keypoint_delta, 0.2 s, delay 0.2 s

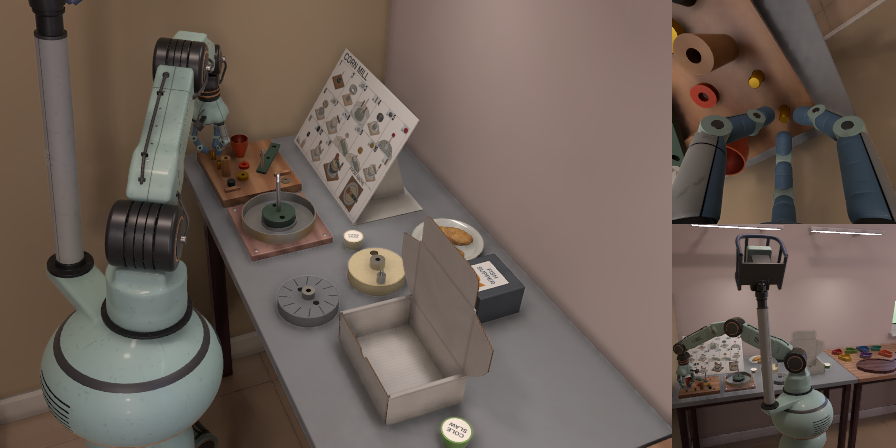R -291 1022 1680, 0 100 1, -77 0 64, 23, tips 0 -19 147, 17 10 147, -17 9 147. Base. Camera 1082, 2 60 80, 100 -3 0

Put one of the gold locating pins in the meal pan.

R500513500t500500500i500500500m500500500
